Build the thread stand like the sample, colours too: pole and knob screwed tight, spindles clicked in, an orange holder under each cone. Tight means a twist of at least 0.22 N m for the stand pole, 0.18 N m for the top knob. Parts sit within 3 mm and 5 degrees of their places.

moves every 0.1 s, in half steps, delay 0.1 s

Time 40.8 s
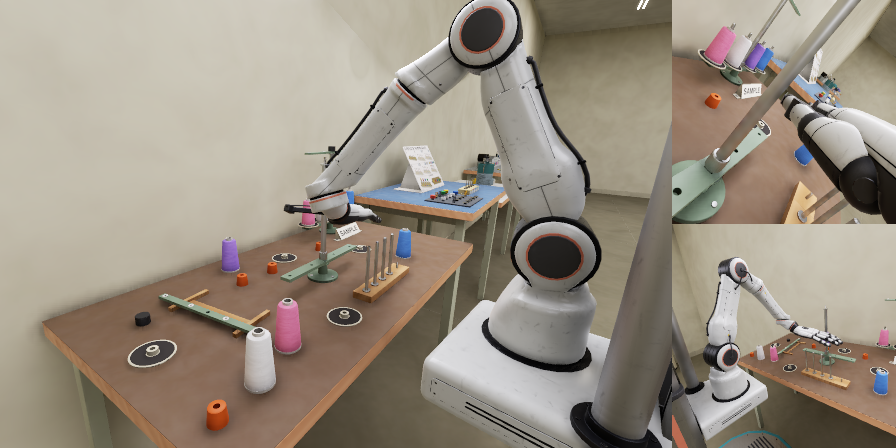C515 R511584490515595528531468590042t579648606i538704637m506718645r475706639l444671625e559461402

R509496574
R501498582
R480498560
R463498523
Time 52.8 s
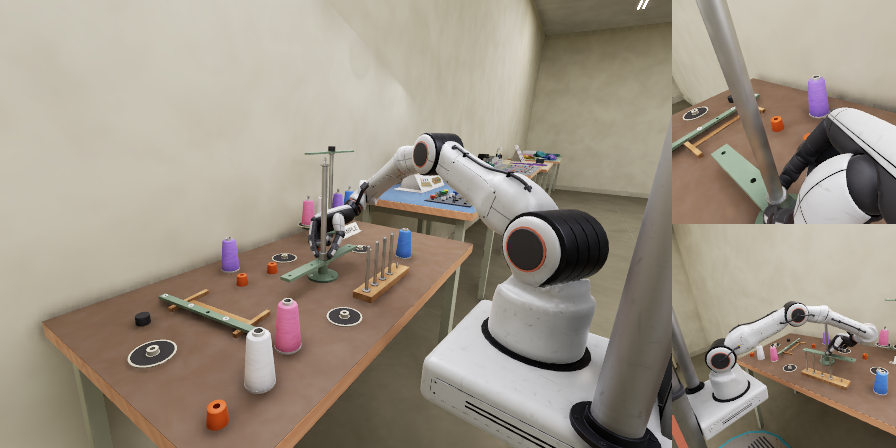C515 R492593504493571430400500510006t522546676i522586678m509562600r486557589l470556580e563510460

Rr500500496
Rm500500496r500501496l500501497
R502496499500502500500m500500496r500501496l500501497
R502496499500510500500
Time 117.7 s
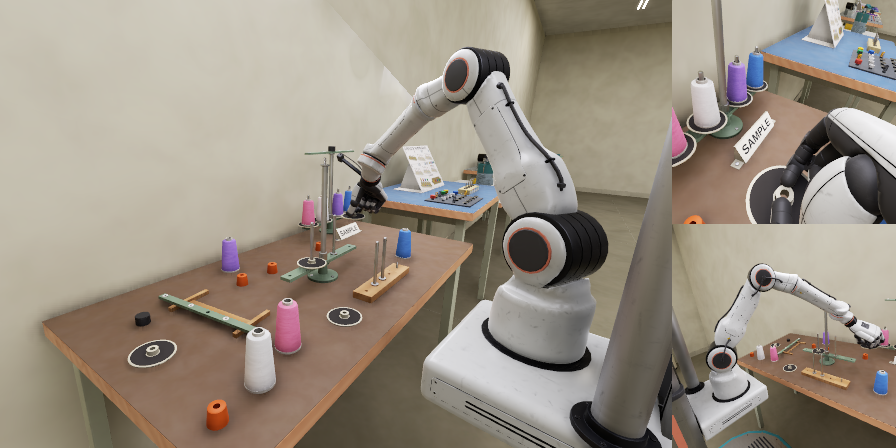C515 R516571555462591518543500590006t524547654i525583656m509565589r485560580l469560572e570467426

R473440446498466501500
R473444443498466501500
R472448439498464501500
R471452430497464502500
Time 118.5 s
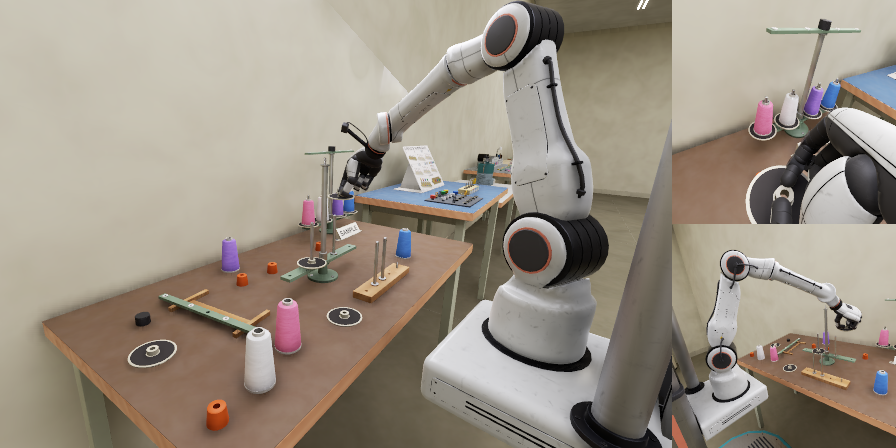C515 R504552527459591497494500600006t524547654i525583656m509565589r485560580l469560572e578458409

R480534450497466502500
R489538474497474502500
R498530489497484502500
R501514497
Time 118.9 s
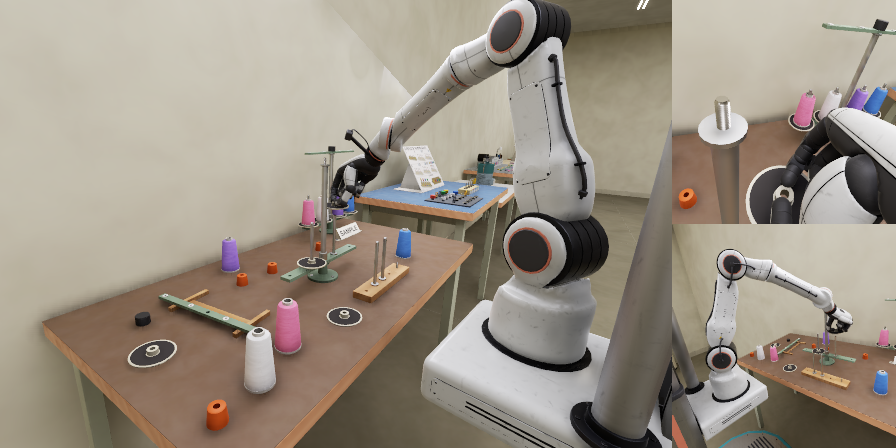C515 R500559515461591486469501595006t524547654i525583656m509565589r485560580l469560572e578458409

R500502500498498501500
R501498497
hold
R501500497
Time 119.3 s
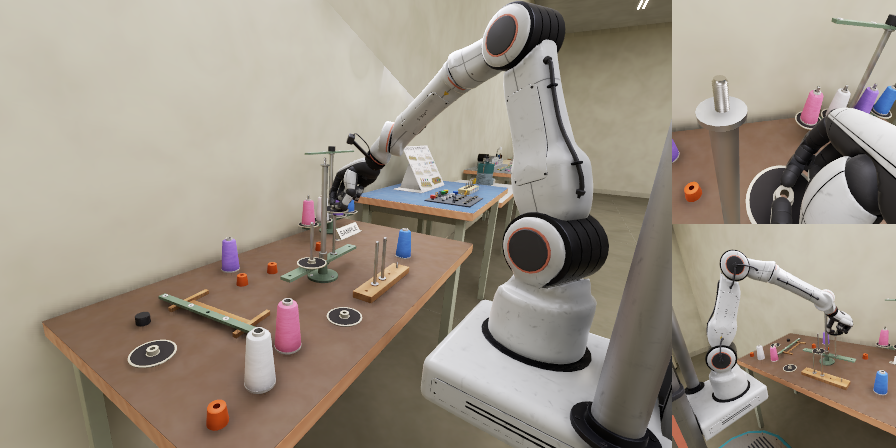C515 R500560515461591485468502595005t524547654i525583656m509565589r485560580l469560572e578458410

R501508497
R501516497497500499500
R501518497
R501516497
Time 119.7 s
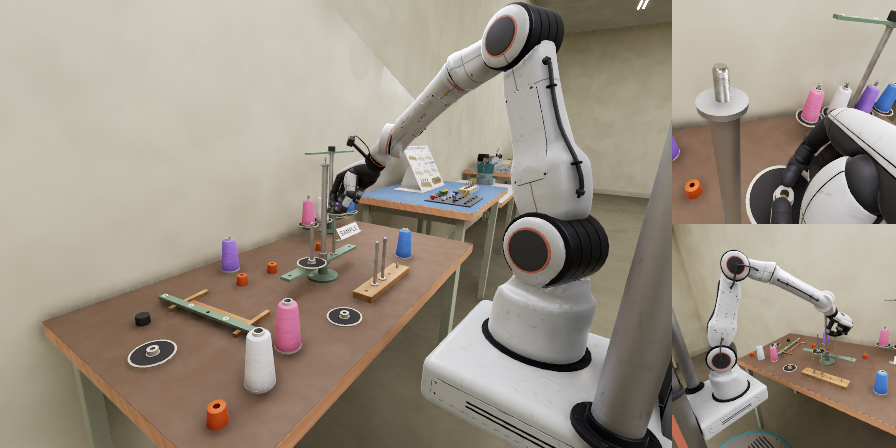C515 R500562515461591484468503595005t524547654i525583656m509565589r485560580l469560572e577459411

R501518497
R502524499
R502540499
R502554499
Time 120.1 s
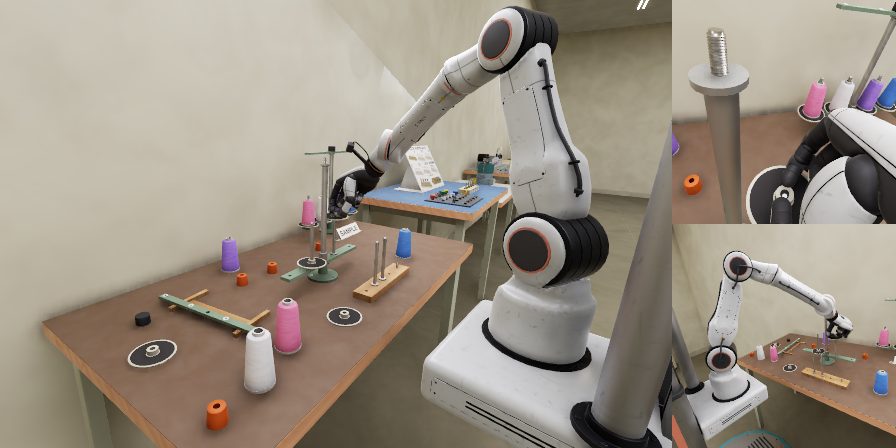C515 R500568515461591484467503595005t524547654i525583656m509565589r485560580l469560572e576460414

R502564499
R502568499
R503570498
R503566498
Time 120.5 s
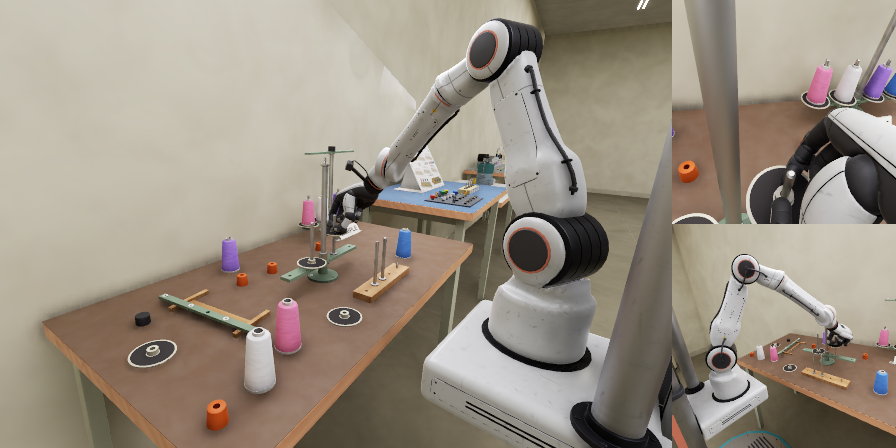C515 R500582515461591483467504594005t524547654i525583656m509565589r485560580l469560572e573464421

R502562499
R502550499
R501532497
R501516497
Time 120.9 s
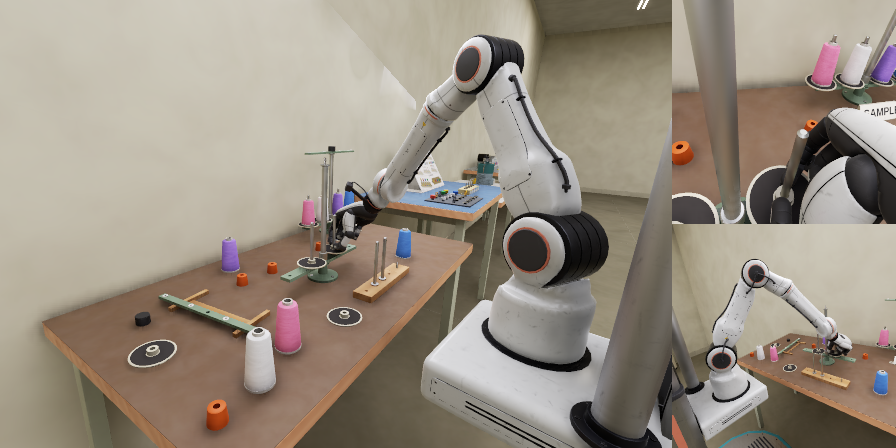C515 R500595515461591483467504594005t524547654i525583656m509565589r485560580l469560572e571467427

hold
R502502499
hold
hold
R501500497t501506498i501494498r500501499
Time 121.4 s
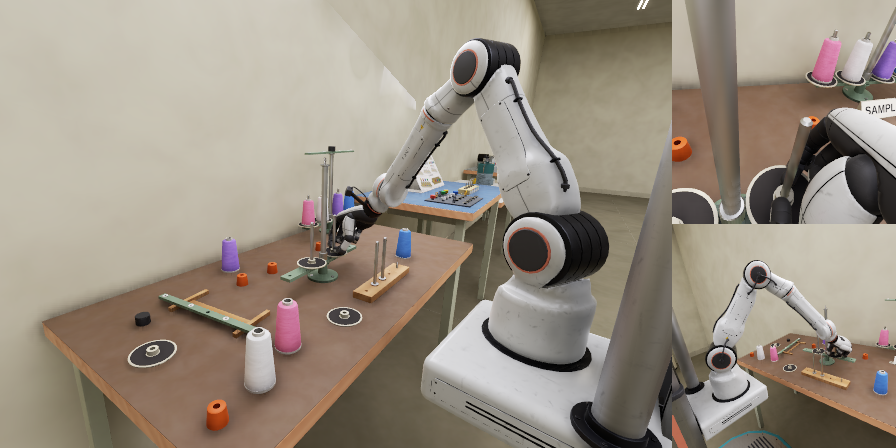C515 R500596515461591484468503595006t525547654i525583656m509565589r486561579l469560572e571468427

Rt500502499i500498499r500500499
Rt500499500i500501500r500499500
R502498499t500498500r500500501
R502488499t500498500i500502500
R503474501t500498500i500502500
R510464510t500494500i499508500m500499503r500499502l500499502
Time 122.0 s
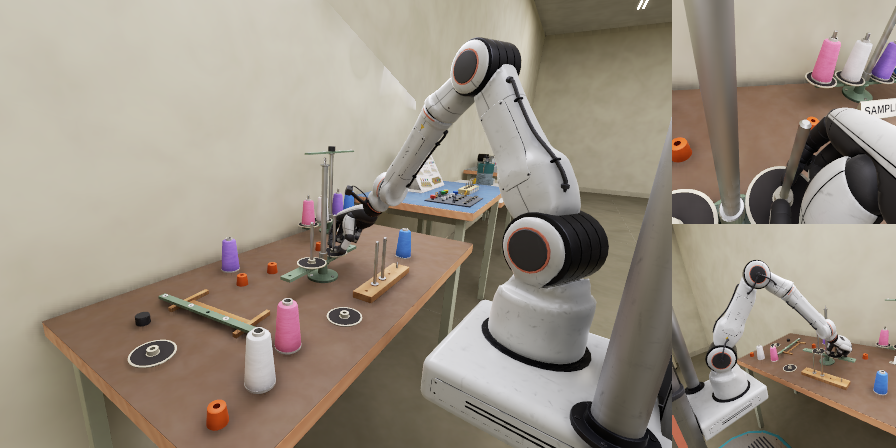C515 R500594515461591484468503595009t524544654i525586656m509565589r486560580l469560572e571467426

R520460525500502500500t499489501i498512500m500498509r500498506l501498505
R531460549500500500500t499492501i498510500m500497511l502496506
R536458573502496499500m500499510l501499505
R524472588i500502500m500500507r500497505l500500505
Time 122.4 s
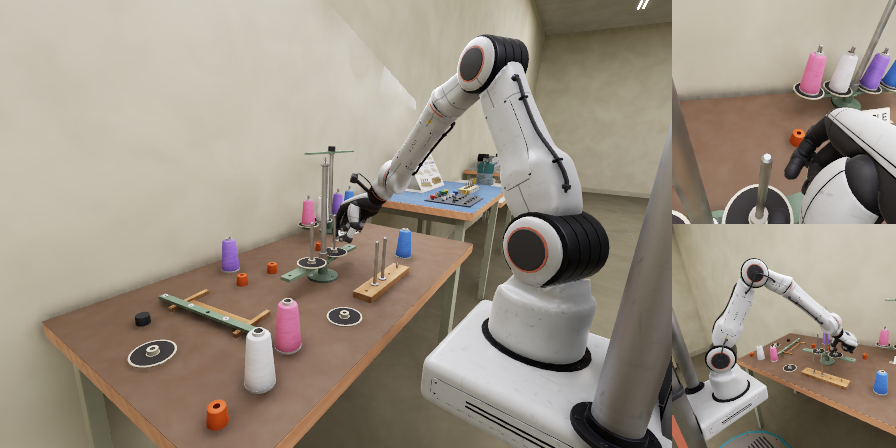C515 R506586526461591484467503594023t524535655i524598657m509561601r486558586l470556579e574467428

R509488594501500502500r500497505l500500504
R490506594501504502500m500500502r500499504
R471518593503508501500r500501502l501500502
R458528587504512502500r500501502l501500502
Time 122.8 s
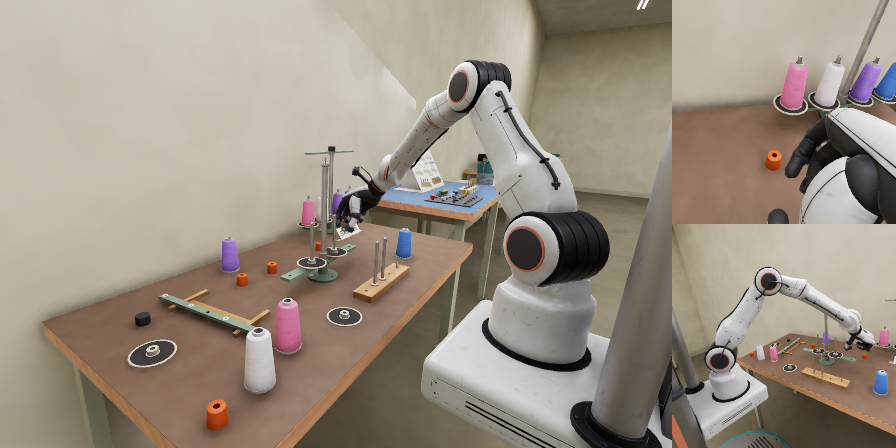C515 R505586544461591484468503595024t523534655i524598657m509562605r486556591l469556583e573475438

R454532581506514501500r500501502
R456540574506516501500l500499501
R462544565506518501500
R476546543506516501500
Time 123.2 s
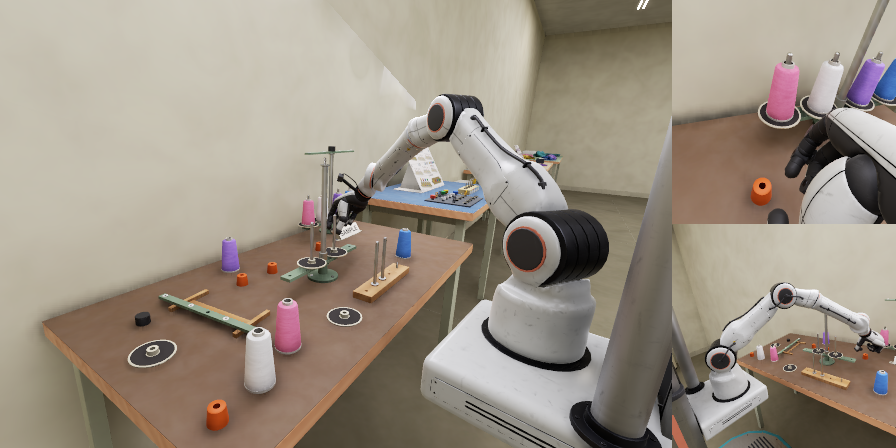C515 R496594562460591488477503597024t523534655i524598657m509562605r486557593l470556585e567489450

R486538519506512501500
R493522505
hold
hold
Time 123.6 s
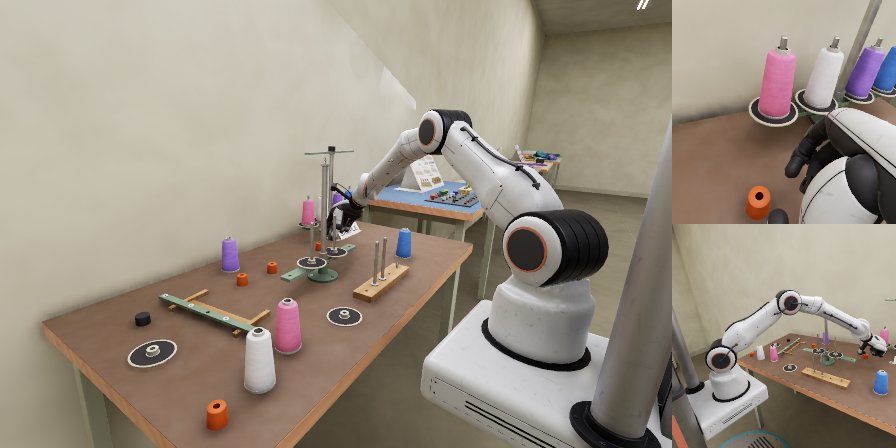C515 R494601567459591492484501599024t523534655i524598657m509562605r486557593l469555585e563497454

hold
hold
hold
R485506496
R471516493
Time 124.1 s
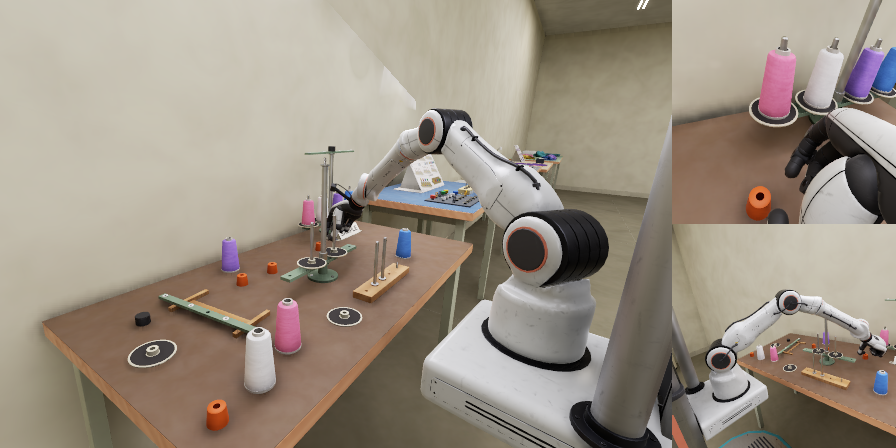C515 R493601567459591493484500599024t523534655i524598657m509562605r486557593l469555585e563497454

R465528492
R470534492501502502500
R482536495
R495528496
